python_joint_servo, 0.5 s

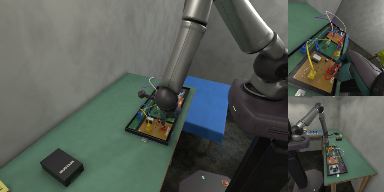R joints -12 50 17 113 125 -60 -5, 399 46 62, 5 -5 -100, -20 -98 4, 4, tips 15 33 124, 16 60 125, 7 45 66, -10 42 58, -22 41 53. Torso joints 798. Base. Camera 362 635 557, 19 -82 -53, -97 -25 4
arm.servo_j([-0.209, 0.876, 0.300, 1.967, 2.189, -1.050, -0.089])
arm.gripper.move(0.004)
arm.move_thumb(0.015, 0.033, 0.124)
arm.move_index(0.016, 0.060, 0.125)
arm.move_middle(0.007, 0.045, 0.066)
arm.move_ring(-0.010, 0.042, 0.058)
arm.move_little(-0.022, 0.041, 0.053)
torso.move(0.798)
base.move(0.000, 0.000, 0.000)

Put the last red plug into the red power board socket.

arm.servo_j([-0.231, 0.874, 0.294, 1.988, 2.175, -1.043, -0.043])
arm.gripper.move(0.000)
arm.move_thumb(0.016, 0.038, 0.123)
arm.move_index(0.017, 0.054, 0.123)
arm.move_little(-0.021, 0.041, 0.052)
